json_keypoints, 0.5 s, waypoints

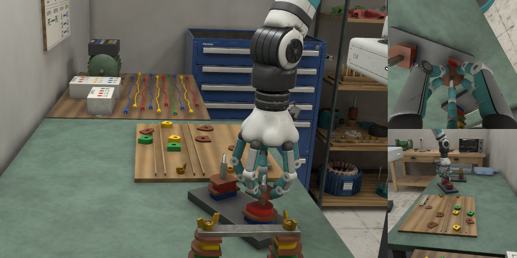R 459 297 94, -1 1 -100, 10 99 0, 40, tips 0 -26 145, 25 -8 146, 16 23 146, -18 24 146, -25 -12 145. Base. Camera 671 1071 451, -9 -95 -31, -100 9 4
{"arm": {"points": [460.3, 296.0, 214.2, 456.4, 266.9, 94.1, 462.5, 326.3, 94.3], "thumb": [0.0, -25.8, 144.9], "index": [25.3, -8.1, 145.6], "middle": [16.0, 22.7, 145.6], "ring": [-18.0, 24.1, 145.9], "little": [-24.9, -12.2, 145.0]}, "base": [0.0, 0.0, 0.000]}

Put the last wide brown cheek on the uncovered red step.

{"arm": {"points": [460.5, 295.4, 193.0, 457.5, 273.6, 72.9, 462.1, 318.6, 73.1], "thumb": [0.0, -24.7, 143.8], "index": [18.7, -6.4, 142.1], "middle": [12.4, 17.3, 142.1], "ring": [-13.7, 18.6, 142.5], "little": [-20.8, -7.2, 142.5]}}
